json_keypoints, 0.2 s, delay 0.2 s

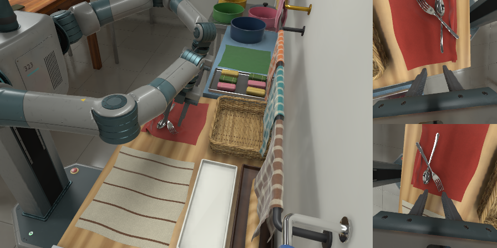R 551 95 900, -23 -2 -97, 97 6 -23, 43. L 556 330 901, -20 -1 -98, -98 1 20, 51. Base. Camera 779 -694 1616, -16 73 -67, 97 24 3
{"right": {"points": [578.5, 96.4, 1016.9, 520.4, 92.5, 907.3, 581.8, 96.6, 892.8]}, "left": {"points": [580.0, 330.9, 1018.5, 521.1, 330.6, 908.1, 590.2, 329.9, 893.8]}, "base": [0.0, 0.0, 0.000]}

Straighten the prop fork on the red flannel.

{"right": {"points": [528.6, 143.6, 1016.7, 489.2, 130.4, 901.0, 539.3, 147.1, 894.3]}, "left": {"points": [523.7, 369.8, 1023.6, 484.3, 369.0, 904.8, 554.9, 368.3, 902.4]}, "base": [0.0, 0.1, 0.000]}
